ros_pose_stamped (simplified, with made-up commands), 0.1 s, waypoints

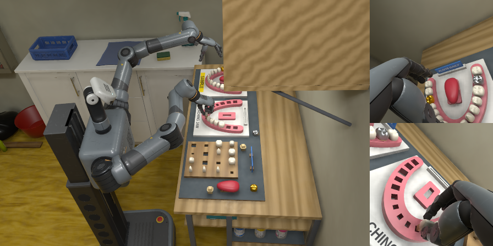R 494 309 89, -1 -1 -100, 100 8 -1, 4, tips 17 30 123, 24 56 125, 6 45 66, -13 42 59. L 540 626 228, 1 0 -100, -96 -29 -1, 96, tips 17 13 122, 29 -106 123, 6 -107 125, -18 -107 121. Camera 473 -1008 1270, -6 73 -69, 100 -1 -9
right_pose: {position: {x: 0.4943, y: 0.3092, z: 0.0890}, orientation: {x: -0.676, y: -0.737, z: 0.008, w: 0.001}}
right_gripper: {position: 0.0036}
right_thumb: {thumb_x: 0.0169, thumb_y: 0.0304, thumb_z: 0.1235}
right_index: {index_x: 0.0243, index_y: 0.0563, index_z: 0.1249}
right_middle: {middle_x: 0.0056, middle_y: 0.0447, middle_z: 0.0664}
right_ring: {ring_x: -0.0134, ring_y: 0.0416, ring_z: 0.0590}
left_pose: {position: {x: 0.5405, y: 0.6257, z: 0.2281}, orientation: {x: -0.804, y: 0.595, z: -0.004, w: 0.004}}
left_gripper: {position: 0.0960}
left_thumb: {thumb_x: 0.0169, thumb_y: 0.0127, thumb_z: 0.1219}
left_index: {index_x: 0.0291, index_y: -0.1060, index_z: 0.1235}
left_middle: {middle_x: 0.0056, middle_y: -0.1069, middle_z: 0.1246}
left_ring: {ring_x: -0.0180, ring_y: -0.1070, ring_z: 0.1210}

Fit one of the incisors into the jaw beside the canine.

right_pose: {position: {x: 0.4955, y: 0.3085, z: 0.0836}, orientation: {x: -0.677, y: -0.736, z: 0.008, w: 0.002}}
right_gripper: {position: 0.0000}
right_thumb: {thumb_x: 0.0181, thumb_y: 0.0355, thumb_z: 0.1223}
right_index: {index_x: 0.0233, index_y: 0.0511, index_z: 0.1230}
right_middle: {middle_x: 0.0056, middle_y: 0.0446, middle_z: 0.0660}
right_ring: {ring_x: -0.0136, ring_y: 0.0418, ring_z: 0.0588}
left_pose: {position: {x: 0.5404, y: 0.6258, z: 0.2289}, orientation: {x: -0.803, y: 0.596, z: -0.004, w: 0.004}}
